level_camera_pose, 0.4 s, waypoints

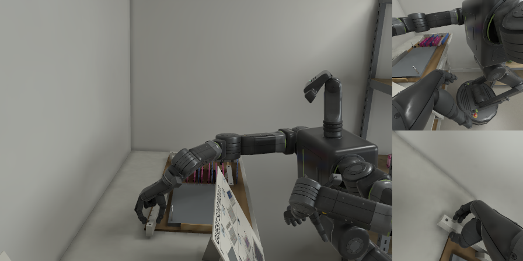R -124 612 1178, -1 100 0, -100 -1 4, 29, tips 15 24 124, 24 68 125, 6 69 126, -10 42 59, -22 41 53. L 362 564 1062, 48 87 16, 31 0 -95, 96, tips 15 12 123, 21 -106 124, 4 -106 125, -13 -107 122, -28 -104 102. Base. Camera 659, 1 25 97, 100 -4 0
R469653545499600500400499504029t500500500i500500500m500500500r500500500l500500500 L591641516548587516531500405096t500500500i500500500m500500500r500500500l500500500 B500500500

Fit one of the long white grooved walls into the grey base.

Ri500501500m500500499r500499507l500499507
